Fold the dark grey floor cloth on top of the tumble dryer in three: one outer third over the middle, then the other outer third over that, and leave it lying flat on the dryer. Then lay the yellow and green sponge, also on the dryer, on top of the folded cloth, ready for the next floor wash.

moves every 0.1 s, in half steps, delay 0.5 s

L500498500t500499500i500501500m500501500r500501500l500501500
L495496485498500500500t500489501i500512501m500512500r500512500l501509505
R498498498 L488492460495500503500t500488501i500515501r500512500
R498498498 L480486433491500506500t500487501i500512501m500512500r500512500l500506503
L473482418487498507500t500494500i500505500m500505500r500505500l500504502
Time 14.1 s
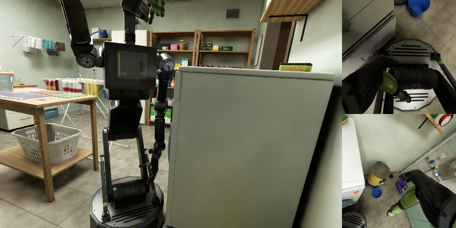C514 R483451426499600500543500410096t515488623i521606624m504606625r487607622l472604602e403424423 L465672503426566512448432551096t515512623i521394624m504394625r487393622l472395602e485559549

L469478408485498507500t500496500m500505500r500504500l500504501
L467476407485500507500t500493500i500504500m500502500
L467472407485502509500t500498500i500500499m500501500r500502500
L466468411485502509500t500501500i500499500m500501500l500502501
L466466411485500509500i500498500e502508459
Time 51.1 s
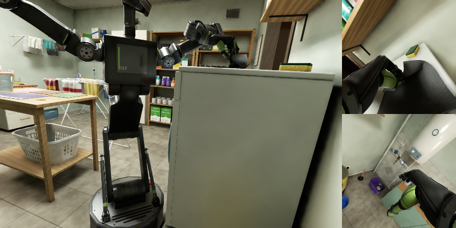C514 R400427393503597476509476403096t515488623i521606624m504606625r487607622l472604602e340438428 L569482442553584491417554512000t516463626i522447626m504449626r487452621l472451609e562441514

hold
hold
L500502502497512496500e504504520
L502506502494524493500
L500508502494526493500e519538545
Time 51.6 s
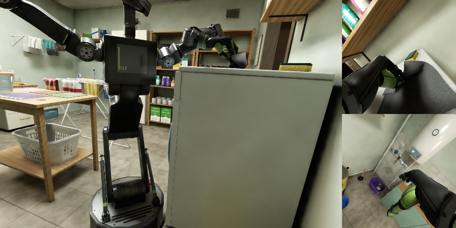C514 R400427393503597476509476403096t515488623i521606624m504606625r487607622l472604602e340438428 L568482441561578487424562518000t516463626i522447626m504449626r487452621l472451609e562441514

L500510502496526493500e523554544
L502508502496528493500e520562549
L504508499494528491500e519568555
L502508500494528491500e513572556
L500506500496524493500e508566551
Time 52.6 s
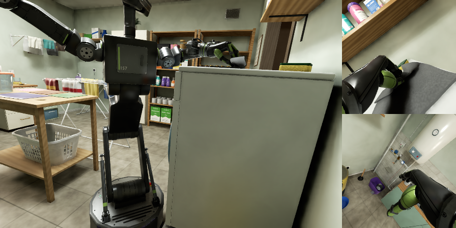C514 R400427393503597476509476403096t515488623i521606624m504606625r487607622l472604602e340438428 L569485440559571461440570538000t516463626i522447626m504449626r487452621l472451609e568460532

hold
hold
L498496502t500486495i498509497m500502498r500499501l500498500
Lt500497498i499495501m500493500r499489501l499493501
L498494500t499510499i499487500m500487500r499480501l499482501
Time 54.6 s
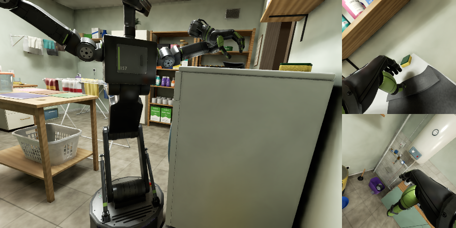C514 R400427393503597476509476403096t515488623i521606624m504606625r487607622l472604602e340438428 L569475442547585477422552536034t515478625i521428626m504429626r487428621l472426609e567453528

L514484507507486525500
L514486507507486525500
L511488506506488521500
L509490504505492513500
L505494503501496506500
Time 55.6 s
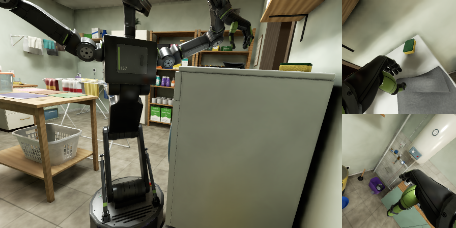C514 R400427393502597476509476403096t515488623i521606624m504606625r487607622l472604602e340438428 L575467444508600499402508517034t515478625i521428626m504429626r487428621l472426609e564444521

L480520524499456504500t500514500r500487500e488476490
L475524527499448504500r500491500e485472487
L475526529499444504500l500498500e479464488
L476526531499444504500l499498500e472456491
L476524531499444504500e471456489
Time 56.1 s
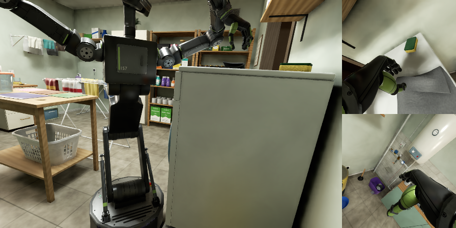C514 R400427393503597476509476403096t515488623i521606624m504606625r487607622l472604602e340438428 L575468445508600499401508512037t515479625i521427626m504427626r487427621l472425609e563443520

L476524531499446504500e475464489
L482520524499456504500e482476491
L487514517499468504500e488486492
L494506509498482502500e493494497
hold
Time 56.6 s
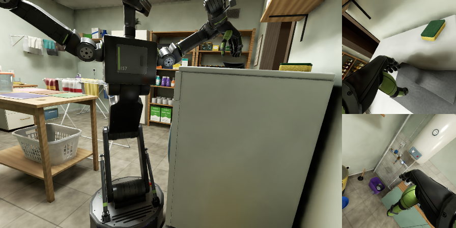C514 R400427393502597476509476403096t515488623i521606624m504606625r487607622l472604602e341438428 L568476453504600501408504460064t515493625i521413626m504414626r487414622l472412609e558435518

L499498504
hold
hold
hold
L500514500
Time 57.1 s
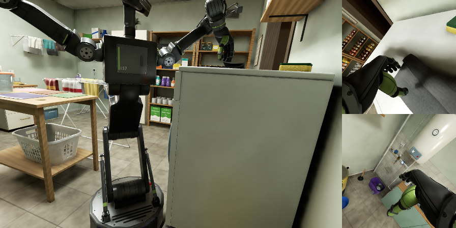C514 R400427393503597476509476403096t515488623i521606624m504606625r487607622l472604602e341438428 L565480457501600500425501434064t515493625i521413626m504414626r487414622l472411609e554429516

L500544500
L500550502
L498528502
L498508502
L498502502500502500500
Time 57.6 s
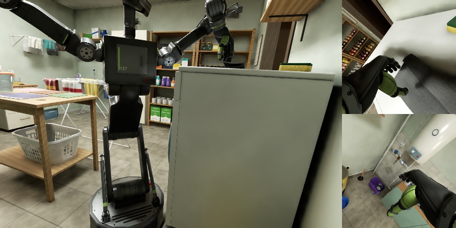C514 R400427393503597476509476403096t515488623i521606624m504606625r487607622l472604602e341438428 L564480458501600500425501434064t515493625i521413626m504414626r487414622l472411609e554429516

L498504502
Li500501500
hold
hold
L507502505500508502500
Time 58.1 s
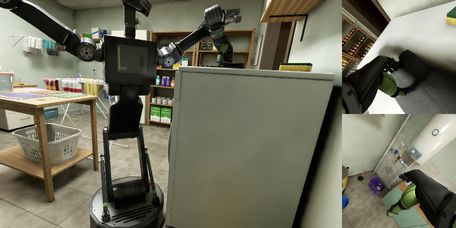C514 R400427393502597476509476403096t515488623i521606624m504606625r487607622l472604602e341438428 L565488457501600500425501434064t515493625i521413626m504414626r487414622l472411609e556432515

L518502509500522502500t500499500
L527504511500532502500m500499500
L531504510500538502500
L530504508500538500500m500498500
L528504507500538500500
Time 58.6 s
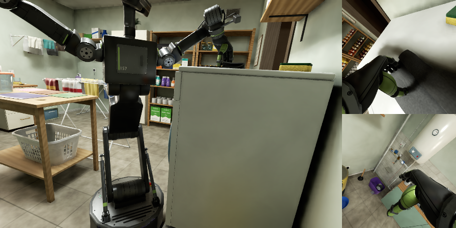C514 R400427393503597476509476403096t515488623i521606624m504606625r487607622l472604602e341438428 L565489457501600500424501435064t515493625i521414626m504414625r487414622l472411609e556432515

L526504505500538500500
L523504502500538500500t499499499m500498500
L522504500500538500500
L520504498500538500500i500499499
L517504494498538500500t500499500
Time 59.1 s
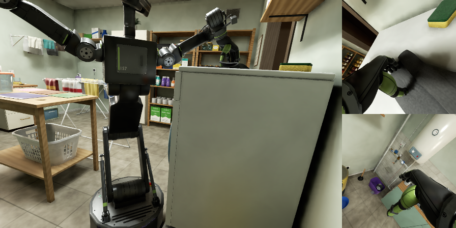C514 R400427393503597476509476403096t515488623i521606624m504606625r487607622l472604602e341438428 L571489459500600501408500462064t515493625i521414625m504414625r487414622l472411609e560437523

L517504493498538500500
L517504493500540500500
L516504491500540500500i501500501m500499501
L516504489500538500500t500498501
L514504489500538500500
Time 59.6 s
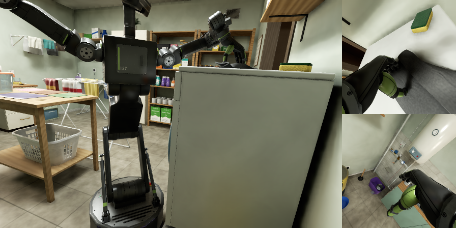C514 R400427393503597476509476403096t515488623i521606624m504606625r487607622l472604602e341438428 L576489459500600501400500492064t515493624i521414625m504413625r487414622l472411609e563445532

L514504487500538502500
L511506485500538502500
L511506485500538500500
L512506487500538500500
L511506485500538500500
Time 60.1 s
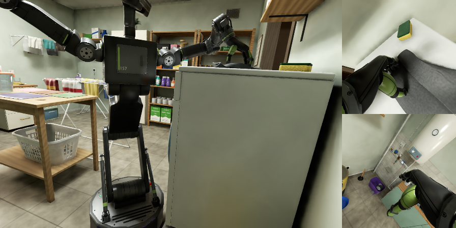C514 R400427393503597476509476403096t515488623i521606624m504606625r487607622l472604602e341438428 L581489455501600500405501532064t515493624i521413625m504414625r487414622l472411609e565454538

L509506486500538500500
L510506488500538502500
L510506488500538502500
L508506488500538500500i499501500
L506506489500538500500
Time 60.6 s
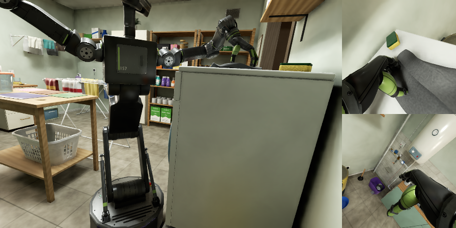C514 R400427393503597476509476403096t515488623i521606624m504606625r487607622l472604602e341438428 L584489451500600500422500563064t515492625i521414625m504414625r487414622l472411609e566460541

L506506489500538500500t499499500
L508506488500538500500
L506506489500540500500
L506504489500540500500i501500500
L506506489500538500500
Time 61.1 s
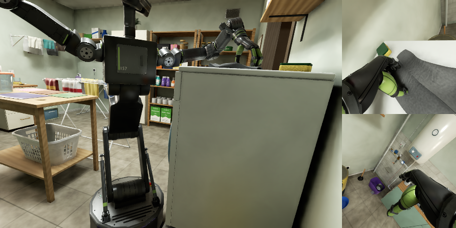C514 R400427393503597476509476403096t515488623i521606624m504606625r487607622l472604602e341438428 L586489448500600500449500586063t515492625i521414625m504414625r487414622l472411609e567463541

L506506491500538500500
L504504491500538500500i501499500
L504506489500538500500t500500499
L504506489500538500500
L504504489500538500500
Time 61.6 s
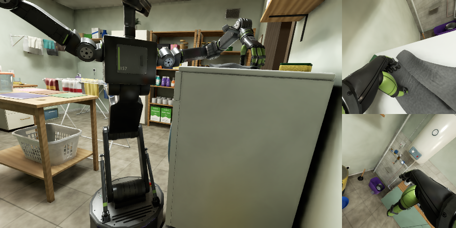C514 R400427393503597476509476403096t515488623i521606624m504606625r487607622l472604602e341438428 L587489444500600500482500598063t515492625i521414625m504414625r487414622l472411609e567462539

L504504489500540500500t499499500
L502504489500540500500i499500500
L500504490502538500500t499499501
L500506490502538500500
L500506490500538500500
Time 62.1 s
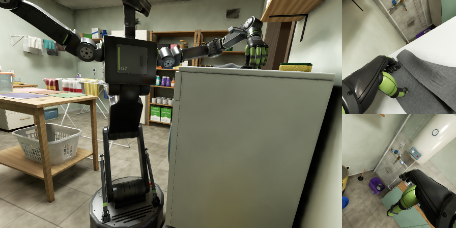C514 R400427393503597476509476403096t515488623i521606624m504606625r487607622l472604602e341438428 L589489441500600499517501599064t515493624i522414625m504414625r487414622l472411609e568459532

L500504490500538500500
L498504492500530500500i501500500m501498500
L499506496500516500500
Lt498499500
hold
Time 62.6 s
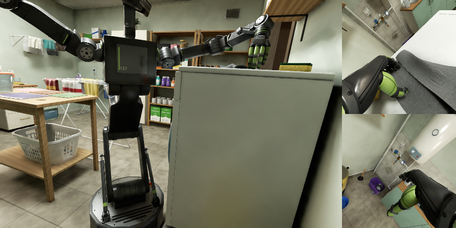C514 R400427393503597476509476403096t515488623i521606624m504606625r487607622l472604602e341438428 L589489438499600500551501586064t515493624i520414625m504414625r487414622l472411609e568457521

hold
Lm499499501
L500490502500498502500t500495500i500506500m499505500r500504500l500505500
L500466502500494502500
L503454505500482500500i500504500m500505500
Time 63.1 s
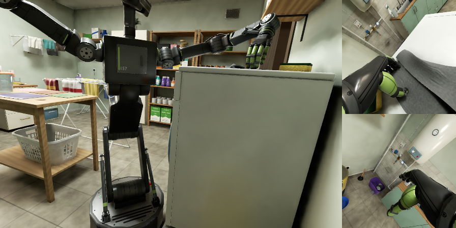C514 R400427393503597476509476403096t515488623i521606624m504606625r487607622l472604602e341438428 L589489437500600499565501576065t515493625i521413625m505413625r487414622l472411609e568456513

L504460511500460500500t501490499i500505500m500503500r500506500l500504500e498486539
L507474515500446500500t500501500i500501500m500501500r500502500l500501500e499490555
L507484515500442500500t500501500i500499500r500499500l500499500
L509492513500442500500r500498500
L508496511500442500500t500501500
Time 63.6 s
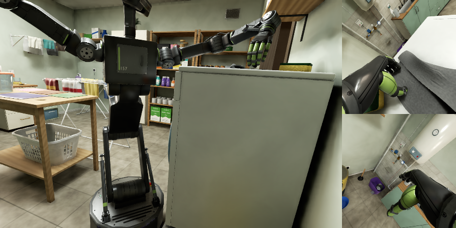C514 R400427393502597476509476403096t515488623i521606624m504606625r487607622l472604602e341438428 L590485436499600500562501579056t515489625i521418625m504417625r487417622l472416609e568455513

L508498511500442500500
L508498511500442500500
L508496511500442500500e502518520
L507496513500442500500e503518514
L507500513500442500500
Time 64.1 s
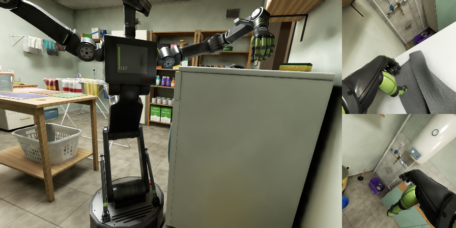C514 R400427394503597476509476403096t515488623i521606624m504606625r487607622l472604602e340438428 L592480440499600500521500598053t515487624i521419625m504419625r487419622l472417609e567454526

L509498513500442500500
L509498513502442500500
L507500513502442500500
L506500511500442500500
L508498511500442500500
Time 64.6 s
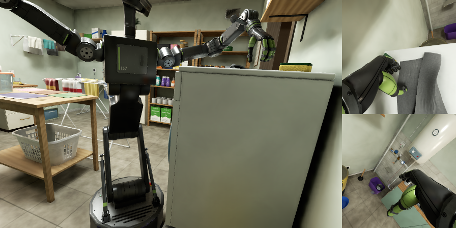C514 R400427393502597476509476403096t515488623i521606624m504606625r487607622l472604602e341438428 L595480442499600500461500592054t515487624i521419625m504419625r487419622l472416609e567458533

L508500511500442500500
L506500511500444500500
L506500511500450500500
L506498509500460500500
L504498507500474500500
